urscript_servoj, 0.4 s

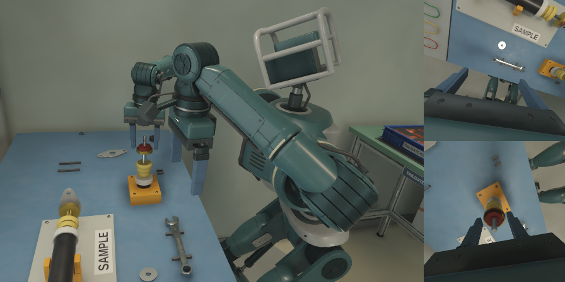R joints 116 19 -96 88 -66 94 -16, 447 -39 172, 0 -1 -100, -100 9 0, 53. L joints 142 60 -104 102 -57 114 -119, 359 307 285, 1 -1 -100, 26 -96 1, 110. Torso joints 249. Base. Camera 421 854 603, -17 -89 -41, -98 14 10
servoj([2.0159, 0.3254, -1.6674, 1.5294, -1.1503, 1.6457, -0.2824]) # right
rq_move(131) # right
servoj([2.4835, 1.0508, -1.8207, 1.7761, -1.0001, 1.9944, -2.0791]) # left
rq_move(0) # left
set_torso([0.249])
set_base([0.000, 0.000, 0.0000])

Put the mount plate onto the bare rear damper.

servoj([2.0409, 0.3179, -1.6482, 1.4961, -1.1292, 1.6827, -0.2961]) # right
servoj([2.4841, 1.0515, -1.8205, 1.7770, -0.9999, 1.9946, -2.0787]) # left
